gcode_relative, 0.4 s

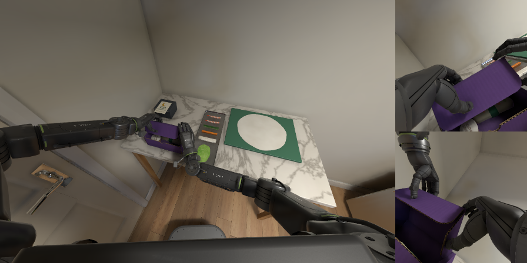R 558 71 139, 87 30 -39, 40 3 92, 68, tips 12 -2 104, 18 79 105, 3 80 105, -10 80 102, -23 79 90. L 589 186 154, 22 -37 -90, -89 30 -34, 44, tips 13 -11 104, 17 -68 105, 3 -68 105, -10 -69 102, -23 -70 92. Base. Head -2 50. Camera 130 -1 657, 64 -2 -77, -3 -100 0

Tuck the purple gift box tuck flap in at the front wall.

T1 G91 G1 X-12.3 Y-12.3 Z7.7 A1.4 B1.6 C-0.5 S68.6
T1 M100 (thumb) 0.7 -0.6 0.9
T2 G91 G1 X2.1 Y-1.2 Z-12.6 A-0.3 B-1.3 C-0.2 S43.6
